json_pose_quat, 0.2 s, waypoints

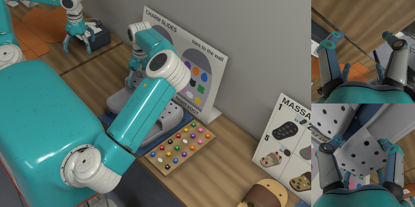R 429 50 136, -1 0 -100, -7 100 0, 112, tips 0 -63 123, 48 0 125, 0 63 123, -48 0 125. L 346 351 157, -1 0 -100, 6 -100 0, 109, tips 0 61 123, 61 0 123, 0 -61 123, -61 0 123. Base. Camera -151 -773 1075, 42 54 -73, 78 -62 -1
{"right": {"position": [0.429, 0.050, 0.136], "rotation": [0.003, 0.033, -0.999, 0.000], "gripper": 0.112, "thumb": [0.000, -0.063, 0.123], "index": [0.048, 0.000, 0.125], "middle": [0.000, 0.063, 0.123], "ring": [-0.048, 0.000, 0.125]}, "left": {"position": [0.346, 0.351, 0.157], "rotation": [0.001, -1.000, -0.028, 0.003], "gripper": 0.109, "thumb": [0.000, 0.061, 0.123], "index": [0.061, 0.000, 0.123], "middle": [0.000, -0.061, 0.123], "ring": [-0.061, 0.000, 0.123]}, "base": [0.000, 0.000, 0.000]}

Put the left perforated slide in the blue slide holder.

{"right": {"position": [0.431, 0.053, 0.111], "rotation": [0.002, 0.029, -1.000, 0.000], "gripper": 0.113, "index": [0.046, 0.000, 0.125], "middle": [0.000, 0.062, 0.123], "ring": [-0.046, 0.000, 0.125]}, "left": {"gripper": 0.108}}
